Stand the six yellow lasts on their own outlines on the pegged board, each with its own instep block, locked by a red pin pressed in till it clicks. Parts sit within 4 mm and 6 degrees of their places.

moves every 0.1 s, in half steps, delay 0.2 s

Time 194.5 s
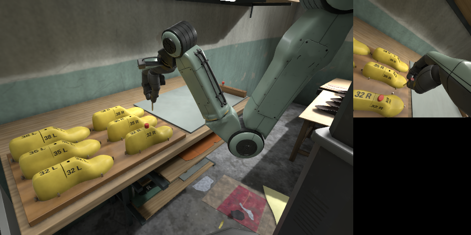C529 R471565407493599513451485586003t520546648i530567649m507570649r486552567e546580371

R414500394498484501500
R414500394498486501500
R416500393498486501500
R416500393498486501500
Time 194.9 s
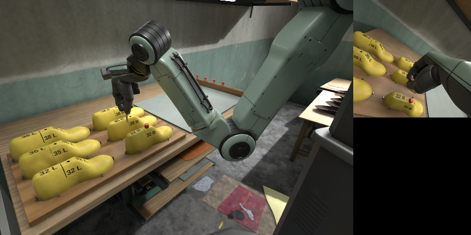C529 R452565384492599512442486580003t520546648i530567649m507570649r486552567e535576363

R417500395498486501500
R422502401498486501500
R432506414497488502500
R448510434497490502500
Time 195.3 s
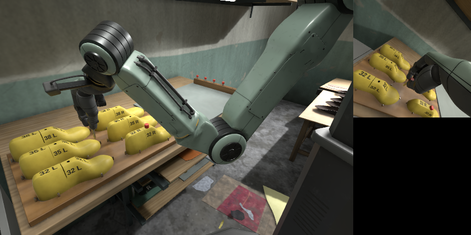C529 R434565361492599512435486574003t520546648i530567649m507570649r486552567e524569353

R465512456498492501500
R481514476
R493510491
R499508498
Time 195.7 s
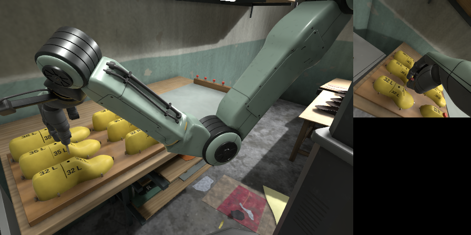C529 R426568350491599511431486571003t520546648i530567649m507570649r486552567e521566349

R500504500
hold
hold
hold
hold
